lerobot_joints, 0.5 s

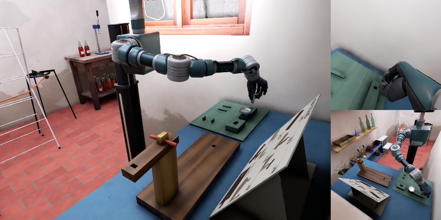R joints 81 8 -86 53 105 -53 -39, 655 133 106, 2 5 -100, 26 97 5, 13, tips 15 31 124, 21 58 126, 4 59 125, -12 52 122, -28 83 109. Torso joints 647. Camera 814 -946 525, -50 76 -42, 85 52 -7
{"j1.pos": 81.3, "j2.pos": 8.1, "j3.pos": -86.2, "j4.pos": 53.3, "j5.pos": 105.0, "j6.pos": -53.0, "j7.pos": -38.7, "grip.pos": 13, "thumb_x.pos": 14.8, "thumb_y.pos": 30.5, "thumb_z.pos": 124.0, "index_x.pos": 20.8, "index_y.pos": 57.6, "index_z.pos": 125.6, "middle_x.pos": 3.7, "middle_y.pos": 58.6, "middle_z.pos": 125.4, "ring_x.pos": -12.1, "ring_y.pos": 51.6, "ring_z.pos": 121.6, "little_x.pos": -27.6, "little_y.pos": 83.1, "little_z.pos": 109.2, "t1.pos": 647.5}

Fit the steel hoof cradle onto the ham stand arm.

{"j1.pos": 92.8, "j2.pos": 23.7, "j3.pos": -93.8, "j4.pos": 77.0, "j5.pos": 94.3, "j6.pos": -48.2, "j7.pos": -2.7, "grip.pos": 0, "thumb_x.pos": 16.6, "thumb_y.pos": 50.2, "thumb_z.pos": 117.2, "index_x.pos": 20.5, "index_y.pos": 44.6, "index_z.pos": 120.5, "middle_x.pos": 4.3, "middle_y.pos": 51.5, "middle_z.pos": 122.3, "ring_x.pos": -12.2, "ring_y.pos": 52.1, "ring_z.pos": 121.6, "little_x.pos": -27.7, "little_y.pos": 81.5, "little_z.pos": 109.2, "t1.pos": 646.9}
